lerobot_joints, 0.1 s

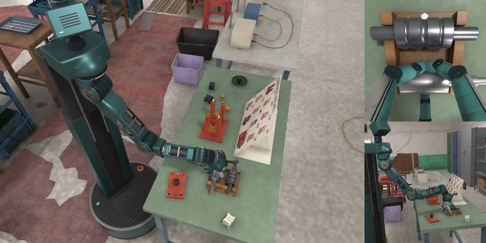R joints -21 30 76 38 -74 111, 583 259 41, 23 11 -97, -7 -99 -13, 24, tips 0 -5 152, 6 3 151, -43 25 152. Torso joints 662. Base. Camera 944 -358 1233, -47 47 -75, 72 69 -2
{"j1.pos": -20.6, "j2.pos": 30.4, "j3.pos": 75.6, "j4.pos": 37.9, "j5.pos": -74.2, "j6.pos": 110.6, "grip.pos": 16, "thumb_x.pos": 0.0, "thumb_y.pos": -5.3, "thumb_z.pos": 152.0, "index_x.pos": 5.6, "index_y.pos": 3.2, "index_z.pos": 151.3, "middle_x.pos": -43.0, "middle_y.pos": 24.8, "middle_z.pos": 152.3, "t1.pos": 662.1, "forward.pos": 0.0, "left.pos": 0.0, "turn_left.pos": 0.0}

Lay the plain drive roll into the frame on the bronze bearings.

{"j1.pos": -20.6, "j2.pos": 30.6, "j3.pos": 78.9, "j4.pos": 37.3, "j5.pos": -77.0, "j6.pos": 112.9, "grip.pos": 15, "thumb_x.pos": 0.0, "thumb_y.pos": 24.7, "thumb_z.pos": 129.6, "index_x.pos": -27.5, "index_y.pos": -16.3, "index_z.pos": 118.3, "middle_x.pos": -1.5, "middle_y.pos": 1.1, "middle_z.pos": 134.4, "t1.pos": 662.2, "forward.pos": 0.0, "left.pos": 0.0, "turn_left.pos": 0.0}
